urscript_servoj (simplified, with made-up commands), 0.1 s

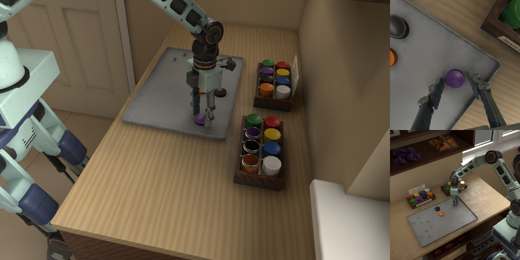R joints 10 53 34 91 -37 48 -2, 566 120 33, 0 0 -100, 65 -76 0, 58. Torso joints 400. Base. Camera 613 -589 637, -7 72 -69, 99 12 3
servoj([0.1792, 0.9282, 0.5896, 1.5804, -0.6492, 0.8312, -0.0374])
rq_move(148)
set_torso([0.400])
set_base([0.000, 0.000, 0.0000])

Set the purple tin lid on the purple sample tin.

servoj([0.1759, 0.9396, 0.5835, 1.5752, -0.6534, 0.8242, -0.0370])
rq_move(222)
set_base([0.000, 0.000, -0.0002])
